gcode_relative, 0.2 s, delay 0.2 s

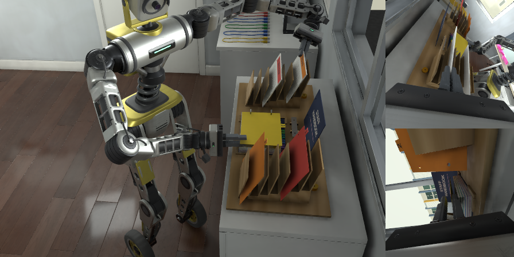R 425 84 936, 70 71 -1, 6 -7 -100, 13. L 330 542 1062, 34 -79 -51, -70 -57 43, 3. Base. Camera 1175 -778 1894, -60 51 -62, 67 74 -5

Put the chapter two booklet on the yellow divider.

T1 G91 G1 X8.9 Y-15.7 Z2.4 A0.0 B0.0 C0.0 S30.1
T2 G91 G1 X6.6 Y-1.7 Z28.4 A2.9 B-3.3 C-0.1 S0.0
